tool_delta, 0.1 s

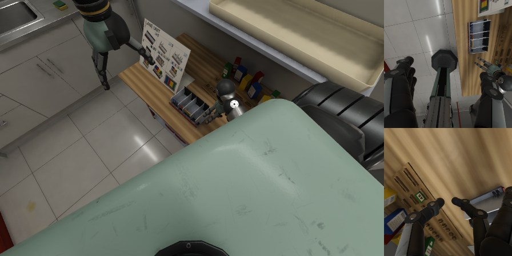R 176 694 389, 18 98 4, -95 18 -23, 14, tips 0 -16 145, 23 103 129, 0 15 147, -23 102 129. L -190 317 328, 0 100 0, 86 0 52, 126, tips 0 76 145, 23 -74 147, 0 -74 147, -23 -74 147. Base. Head -31 66. Camera 820, 0 91 41, 100 0 0

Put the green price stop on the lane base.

R488472514493501487501t500499500m500500500r500500501 L500500500 B500500500
